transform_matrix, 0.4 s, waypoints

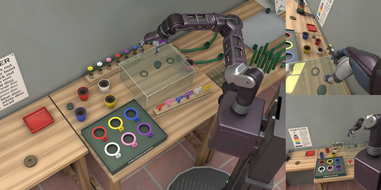R 484 -296 267, -1 12 -99, 100 5 0, 50, tips 13 8 105, 20 71 106, 6 71 105, -8 33 55, -18 33 50. Base. Camera 173 850 1511, 17 -58 -80, -95 -32 3
matrix: -0.051 0.999 -0.009 0.484 0.991 0.052 0.121 -0.296 0.122 -0.003 -0.993 0.267; gripper: 0.050; thumb: 0.013 0.008 0.105; index: 0.020 0.071 0.106; middle: 0.006 0.071 0.105; ring: -0.008 0.033 0.055; little: -0.018 0.033 0.050
base: 0.000 0.000 0.000

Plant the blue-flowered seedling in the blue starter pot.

matrix: -0.052 0.999 -0.008 0.485 0.991 0.052 0.122 -0.296 0.122 -0.002 -0.993 0.185; thumb: 0.013 0.007 0.104; index: 0.021 0.071 0.106; little: -0.017 0.033 0.050
